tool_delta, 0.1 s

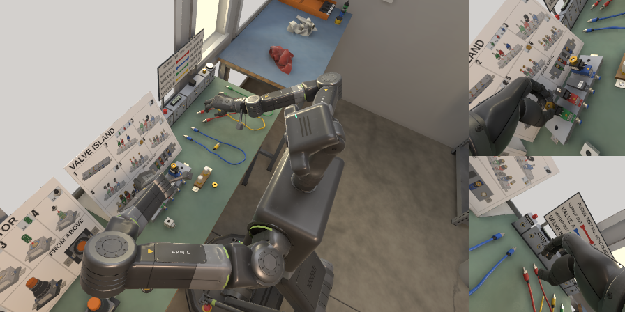R 64 959 952, -32 88 36, -90 -39 16, 28, tips 15 25 125, 24 68 125, 6 68 125, -10 40 66, -22 39 60. L -129 965 528, 0 100 -2, 51 -1 -86, 11, tips 16 -34 123, 24 -60 125, 6 -61 125, -10 -40 59, -21 -41 53. Base. Camera 1065, 14 79 59, 99 -17 0

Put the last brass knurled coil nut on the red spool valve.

R500500500t500500499r500500499l500500500 L501500500501500538489t501482494i498507498m500510496r500499499l500499499 B500500500
